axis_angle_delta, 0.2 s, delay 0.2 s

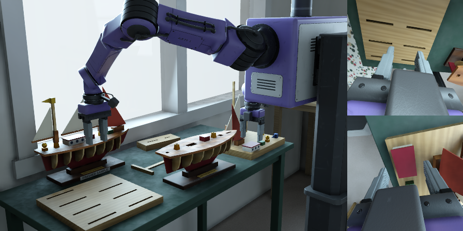R 400 -229 88, 0 0 -100, 99 12 0, 72. L 477 481 213, 0 0 -100, 4 -100 0, 45. Base. Camera -639 1109 598, 74 -63 -24, -66 -75 -2

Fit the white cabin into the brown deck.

right position: 0.0 -0.1 -3.6; rotation: -0.12 0.14 -0.98 0.3
left position: 0.0 0.0 0.0; rotation: 0.84 -0.53 0.14 0.1
base: 0.0 0.0 0.0
